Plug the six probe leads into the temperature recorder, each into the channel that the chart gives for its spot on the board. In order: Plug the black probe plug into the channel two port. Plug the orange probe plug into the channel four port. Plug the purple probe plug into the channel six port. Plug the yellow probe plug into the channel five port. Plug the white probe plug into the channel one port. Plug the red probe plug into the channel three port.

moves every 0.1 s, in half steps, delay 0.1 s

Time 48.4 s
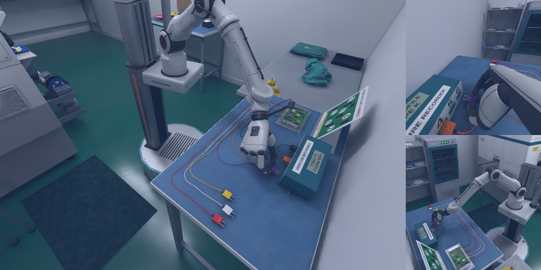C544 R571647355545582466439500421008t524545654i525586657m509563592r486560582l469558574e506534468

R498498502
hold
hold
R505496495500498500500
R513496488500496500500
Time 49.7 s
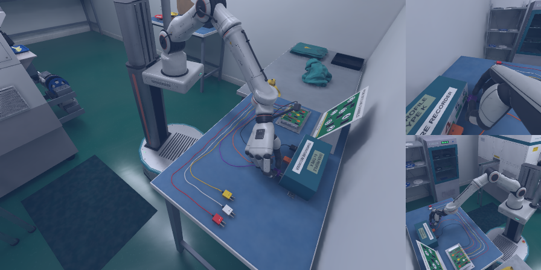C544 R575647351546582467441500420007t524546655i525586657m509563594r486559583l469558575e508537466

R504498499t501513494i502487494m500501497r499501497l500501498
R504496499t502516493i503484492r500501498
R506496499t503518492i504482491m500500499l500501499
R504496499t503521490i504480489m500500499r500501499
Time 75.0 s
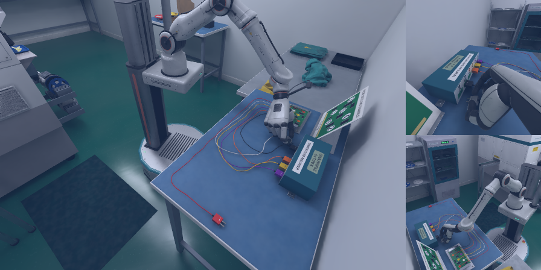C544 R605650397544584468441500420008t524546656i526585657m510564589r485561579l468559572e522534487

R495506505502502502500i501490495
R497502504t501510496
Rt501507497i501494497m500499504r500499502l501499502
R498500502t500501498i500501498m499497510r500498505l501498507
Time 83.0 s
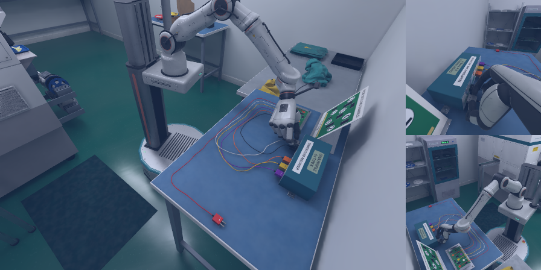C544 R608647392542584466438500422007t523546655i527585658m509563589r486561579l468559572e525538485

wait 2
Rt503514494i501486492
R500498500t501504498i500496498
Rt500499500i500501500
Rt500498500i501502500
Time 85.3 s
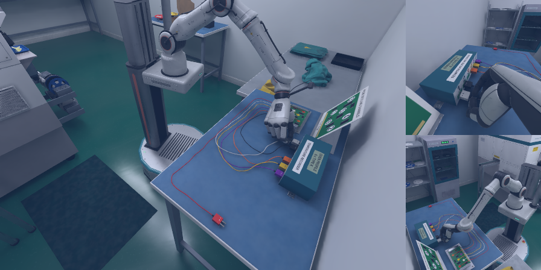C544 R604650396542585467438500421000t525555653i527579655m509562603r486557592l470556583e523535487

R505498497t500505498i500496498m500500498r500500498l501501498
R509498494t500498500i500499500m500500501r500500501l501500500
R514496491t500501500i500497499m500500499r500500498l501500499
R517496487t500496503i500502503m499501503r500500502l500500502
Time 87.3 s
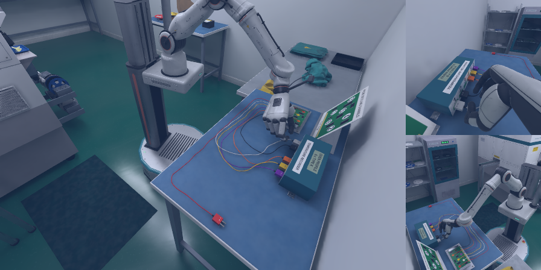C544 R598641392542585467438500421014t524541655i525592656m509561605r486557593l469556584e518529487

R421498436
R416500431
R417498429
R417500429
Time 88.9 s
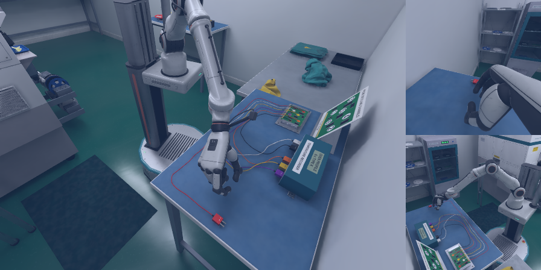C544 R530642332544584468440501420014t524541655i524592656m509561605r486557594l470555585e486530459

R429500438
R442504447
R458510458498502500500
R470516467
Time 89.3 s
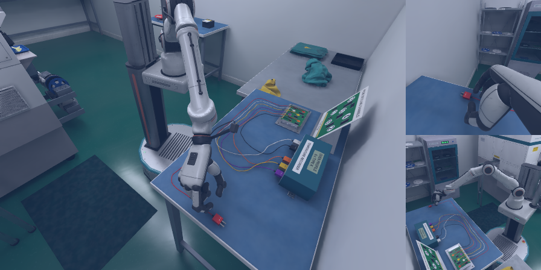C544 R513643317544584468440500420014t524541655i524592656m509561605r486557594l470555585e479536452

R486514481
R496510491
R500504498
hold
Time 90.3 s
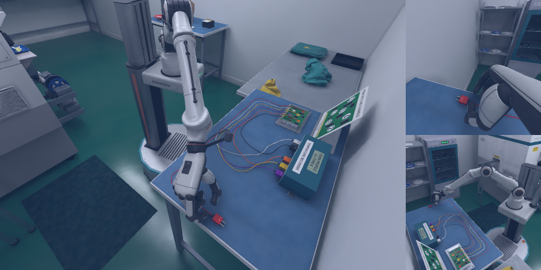C544 R511647312544584467440500420014t524541655i524592656m509561605r486557594l470555585e478542448

R501496504
hold
hold
R505498497
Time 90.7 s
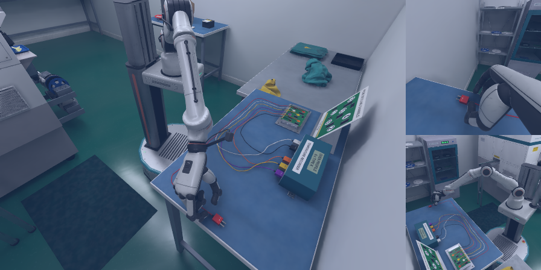C544 R511647313544584467440500420014t524541655i524592656m509561605r486557594l470555585e478541448

R510500492
R517504489500502500500
R519506486
R519510488
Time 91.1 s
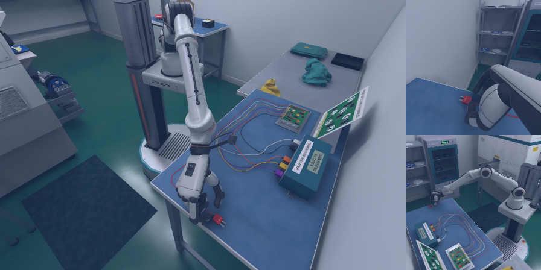C544 R514648311544584467439500421014t524541655i524592656m509561605r486557594l470555585e479544447

R514514491
R507512495
R502510498t500503500i500497500
R500506500t500505500i500495500
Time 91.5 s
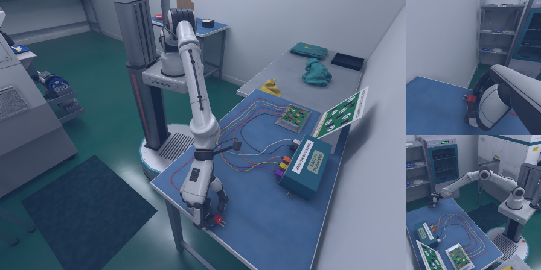C544 R516651308544584467439500421014t524541655i524592656m509561605r486557594l470555585e481548445

R500504502
Rt500503500i501495500
Rt500502500i501495500
Rt500502500i501495500
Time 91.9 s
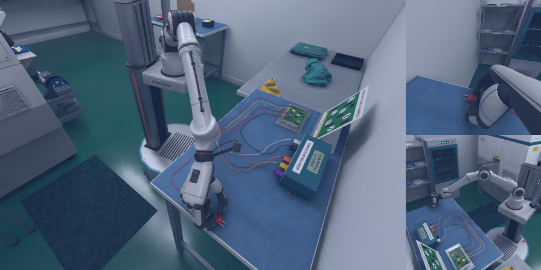C544 R517652308544584467439500421007t524546655i525587657m509561605r486557594l470555585e481549445

R499498504t500499499i500498499
Rt500502497i500496497m500500497r500501498l500501498
Rt501506497i501494496m500499495r500500496l501500496
Rt501507497r500500496l501501496
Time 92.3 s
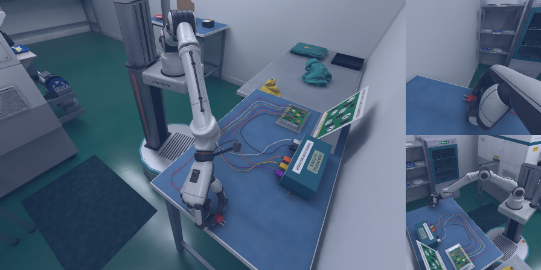C544 R517652308544584467439500421007t524545654i525585657m509561604r486557593l470556584e481549445

R500494502t501509497i501493497m500500495r500500496l501501496
R501490504m500500495r500500496l501501496
R503482507r500500496
R506472509m500500496r500501496l500501497
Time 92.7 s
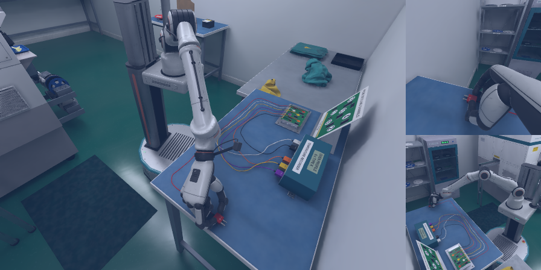C544 R517651309544583467439500421007t524545655i525585657m509561597r486557587l470557578e481549445

R511464515m500500496r500501496l500501497
R521460525
R533464540i502492496m500501496r499501496l500501497
R548472553
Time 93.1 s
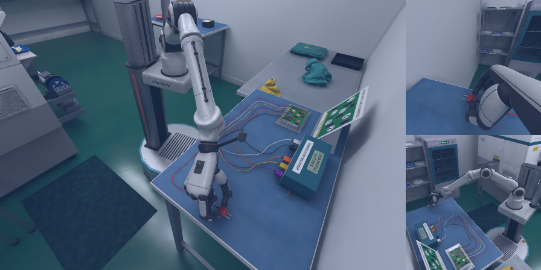C544 R520644312544583466439500421007t524545655i525585657m509561593r486558583l470558575e482543448

R558482563
R567492571m500502498r500502499l500501499
R570496576
R571498578
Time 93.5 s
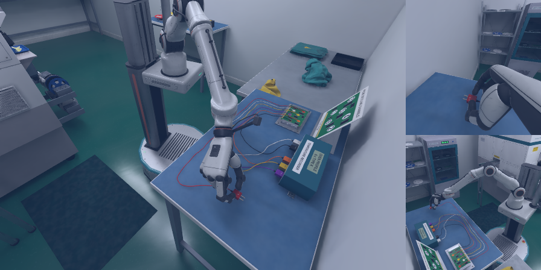C544 R534641326544583466439500421008t524545655i526585657m509563589r486559580l469559573e487535456

R571500578r499502499
R571500578
R572498576500498498500
R574498577
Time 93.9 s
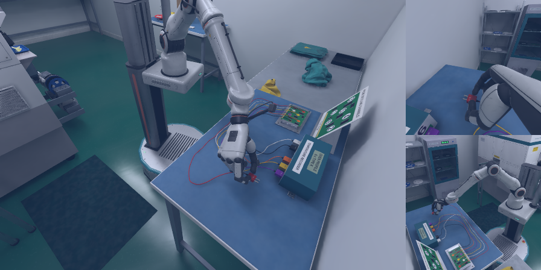C544 R549641343544583466439499421008t524545655i526585657m509564589r485561580l469560573e494530464

R573498579
R573498579
R571498578
R572498576
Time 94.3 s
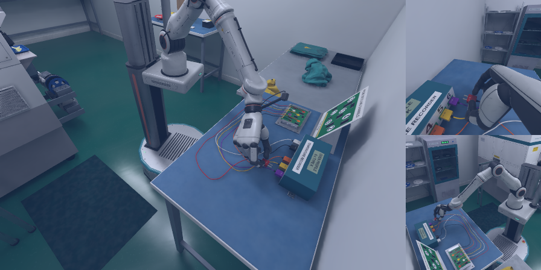C544 R565641359544583466439500421008t524545655i526585657m509564589r485561580l469560573e501526471

R570500574502498498500
R565500569
R559502559
R552510546
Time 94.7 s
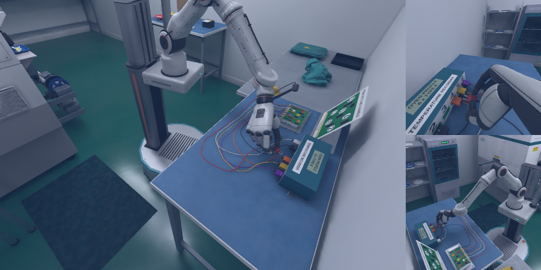C544 R580640375545583466439500420008t524545655i526585657m509564589r485561580l469560573e507525479

R542520531
R532524515500498498500
R520522502
R511516496
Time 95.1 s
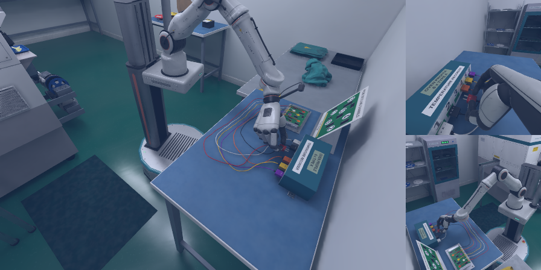C544 R589645381545583466440501420008t524545655i526585657m509564589r485561580l469560573e513529481

R505508497
hold
hold
hold
hold
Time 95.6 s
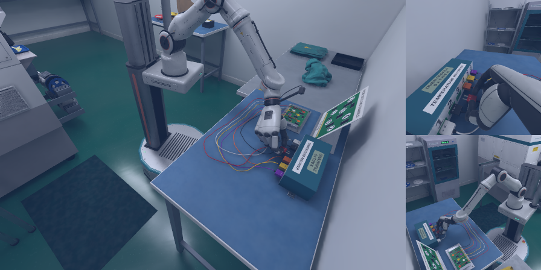C544 R590647380546582467440501420008t524545655i526585657m509564589r485561580l469560573e515531480

hold
hold
R498498500
R496498499
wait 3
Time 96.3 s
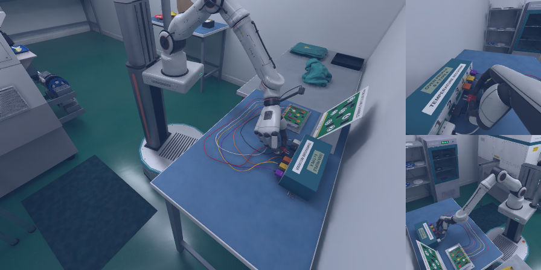C544 R590647380546583467440501420008t524545655i526585657m509564589r485561580l469560573e514531479

R507498495t502507497i501492496
R515500489
R515500489
R510498492t500507498i501493497
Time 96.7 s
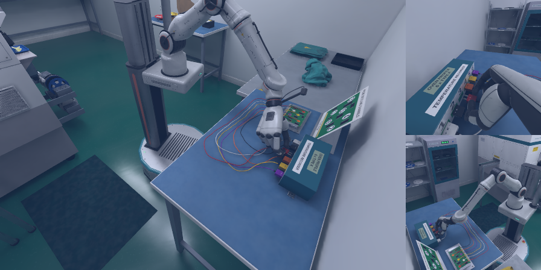C544 R592648378546583467440501420008t526545655i526585657m509564589r485561580l469560573e515533479

R510496492
R508498493t500509497i501491496m500500501
R505498497t501515493i502486493m500500502r500500501l501499501
R502496498t503520491i503483491m500500501
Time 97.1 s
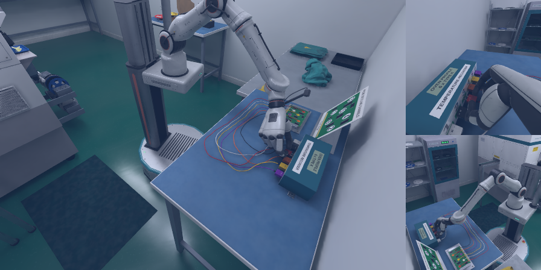C544 R594648376546583467440501420008t524545655i525585657m509564589r485561580l469560573e517535478

R504498499l501500500
R505498497i504482490m500500499r500501499l500500499
R505498497
R505498497
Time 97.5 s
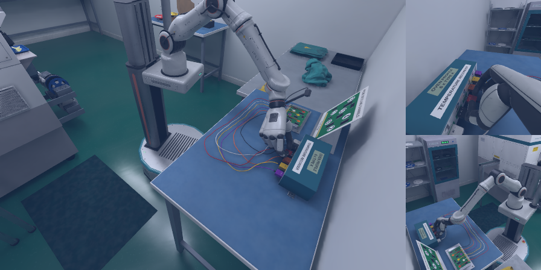C544 R594647376545583467440501420008t525545655i526585657m509564590r486561580l469559573e517535478

R505498497
R507498497
hold
R509498498
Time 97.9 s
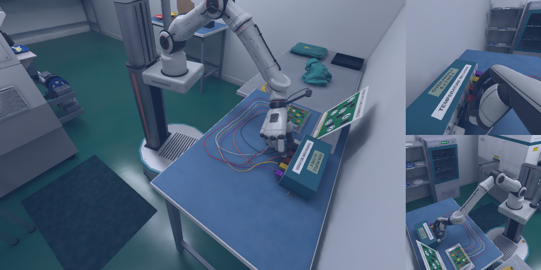C544 R595647376546583467440501420008t524546655i527585657m509564589r486561580l468559572e517536477

hold
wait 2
R504500501t502510496i501490495
R502498502t501500500i500499500
R499498504t500499500i500501500
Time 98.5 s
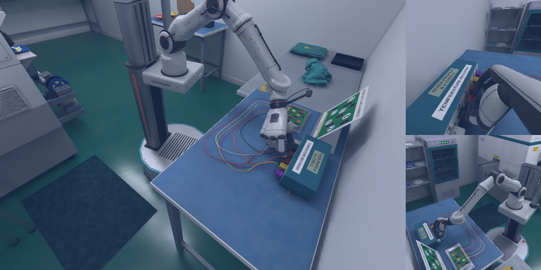C544 R595647375546583467440501420008t524546655i527585657m509564589r486561580l468559572e517536477

R496498507t500498500i500502500
R487498516502502502500
R479498520501504504500t499504500i498499499m500498516r500496514l502496512
R480506516501502504500t500506500i498499499
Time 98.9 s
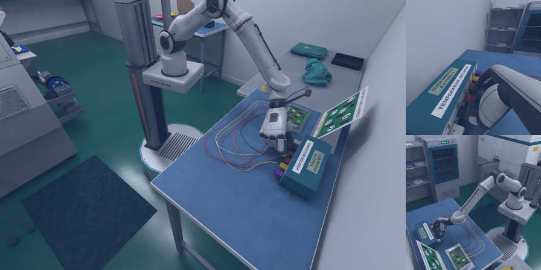C544 R594647377545583467439501420010t525545655i527587657m509564589r486561580l468559572e517535478

R485514513503502505500t500506500l501498510
R492510507t500504500
hold
Rt500502500
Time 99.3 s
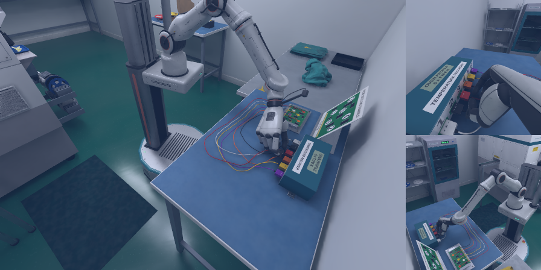C544 R591650380542585467438500421002t524551655i525587656m509561605r486557594l470555584e517534479

R498498502t500500499i500498499
Rt501505497i501492497m500500497r500500497l500500498
Rt500501500i500495500m500500501r500499500l501500500
Rt500501501r500500501
R500498500t500498501i500501501m500501502
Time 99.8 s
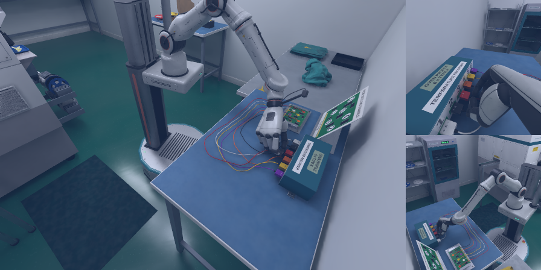C544 R591650380542585467438500421000t525555653i526581655m509561603r486557592l470556583e517534479

R502498498t500505498i501495498m500501497r500501498l500500498
R509498494t500499500i500499500m500501500r500499500l499500500
R514498491t500502499i500497499m500500499r500500498l500500499
R519496490t500502499i500497499m500500495r500500496l501501496
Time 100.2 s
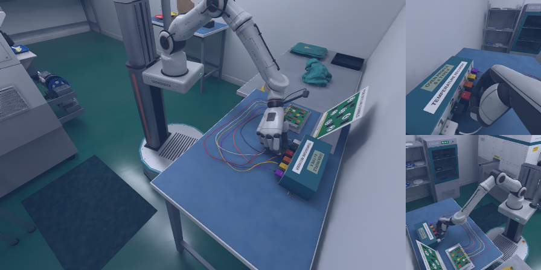C544 R592650379542585467438500421000t524556653i526580655m509562603r486557592l470555583e517535478

R526494485t501500501i500499501m500500495l501501496
R523496488m500500495r500500496l501501496
R518494492498498500500m500500496r500501496l500501497
Rm500500496r500501496l500501497
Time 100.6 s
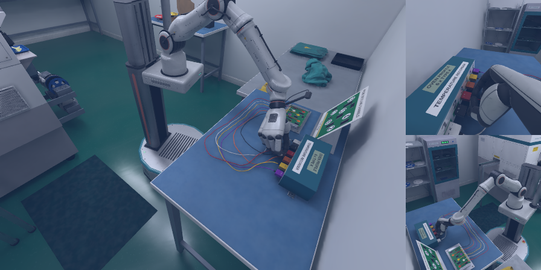C544 R593650378542585467437501422000t524557653i526578654m509562599r486557588l470556580e518537478

Rt501500501m500501496l500501497
R518494494r500501498
R508494500t501498501i500501502m500500501r500501501l501500501
R498494508t501496501i499503502m499499507r500499503l500500504
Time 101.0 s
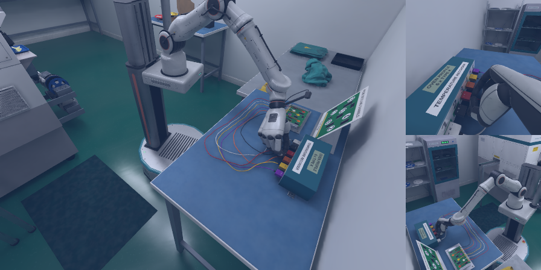C544 R593650378542585467437500422000t524557653i526578654m509563594r486558584l469558576e518537478

R494492509t501489502i499509502m499500507r500496505l501498507
R492490507t500496501i499503501m499501506r500497505l500498506
R491478506t500493500i499506500m500500503r500500503
R488468508t500490501i499508500m500500503r500501502l500500502
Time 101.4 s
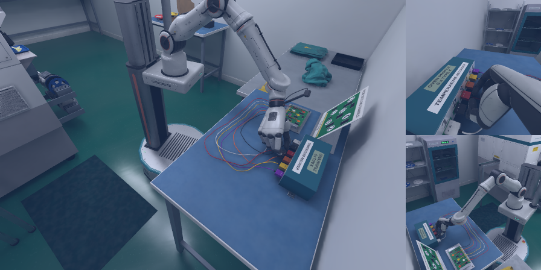C544 R593649379542584467438500421004t525549655i525585657m509563601r486555589l470556582e517535479

R483460515t499485500i498514499m500500503r500501502
R473456521t497483506i497516506r500501502l501500501
R463452529t495484514i497517516m500499502r500501502
R453452537t498487519i498513519
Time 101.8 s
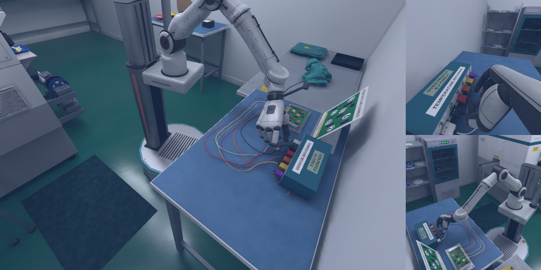C544 R590642381542585467438500422020t524538655i524596656m509562604r486556592l470556584e513528482

R446454542
R446458542i500502504
R451464539t501499501
R458470534t500498501
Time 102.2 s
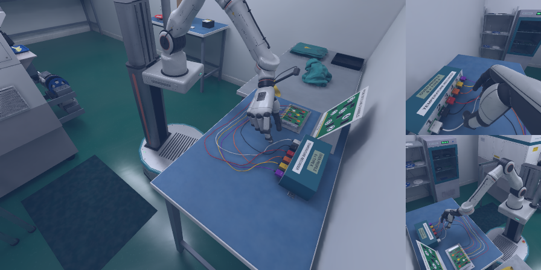C544 R578631390542584467438500422044t522522675i521612676m509562606r486557593l470556585e503516490

R466476526t500500499
R473480521t500499500
R481486514
R488490510
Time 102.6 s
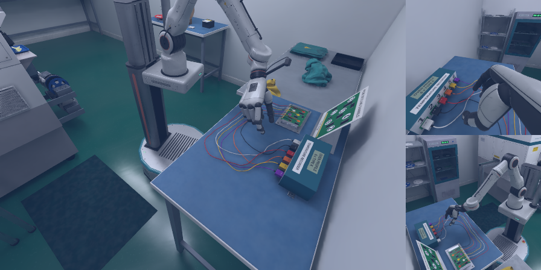C544 R570626396542584467438500422044t522522675i521612676m509562606r486557593l470556585e496510495

R493496505
hold
hold
hold
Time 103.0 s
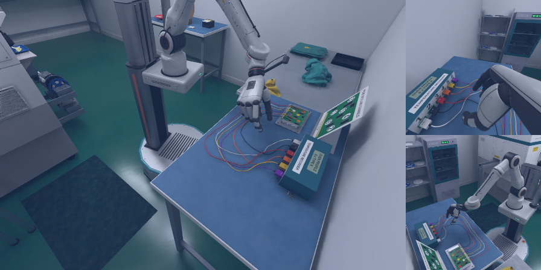C544 R569624397542585467438500422045t522521675i521612676m509562606r486557593l470556585e495509496

hold
hold
hold
hold
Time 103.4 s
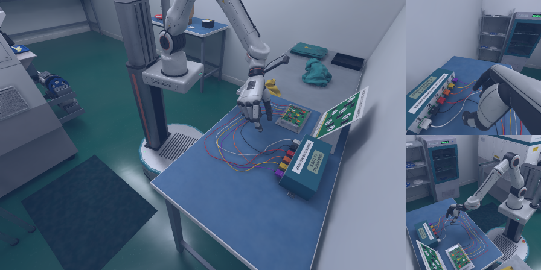C544 R569624397542585467438500422045t522521675i521612676m509562606r486557593l470556585e495509496

hold
hold
